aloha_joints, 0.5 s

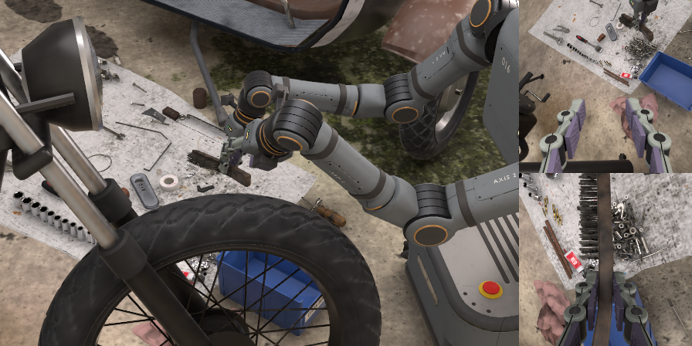R joints 26 18 77 15 -84 65, 612 -353 256, 31 -5 -95, -89 -37 -27, 14. L joints 54 -13 85 28 -109 103, 628 -1 577, 31 -61 -73, -90 6 -43, 45. Torso joints 148. Camera 784 1182 1576, -12 -74 -66, -99 17 -1
[0.935, -0.222, 1.487, 0.489, -1.909, 1.798, 0.43, 0.450, 0.316, 1.340, 0.261, -1.474, 1.128, 0.14, 0.148]

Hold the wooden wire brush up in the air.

[1.190, -0.313, 0.897, 0.250, -1.717, 1.829, 0.43, 0.724, 0.127, 1.198, 0.257, -1.603, 1.318, 0.00, 0.148]
